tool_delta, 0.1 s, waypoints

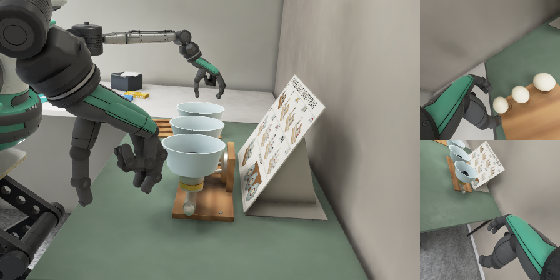R -100 225 506, 1 100 -1, 75 0 66, 62, tips 14 8 124, 23 85 125, 6 85 126, -10 40 66, -22 39 60. L 14 341 1627, -1 100 0, -98 -1 -18, 62, tips 15 -8 124, 24 -85 126, 6 -85 125, -10 -40 66, -21 -39 60. Base. Camera 457, 2 30 95, 100 -6 0

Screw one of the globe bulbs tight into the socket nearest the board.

R500500499500500500501t500500500i500500500m500500500r500500499l501500500 L501499506500500500501i500500500m500500500r500500499l500500499 B500500500
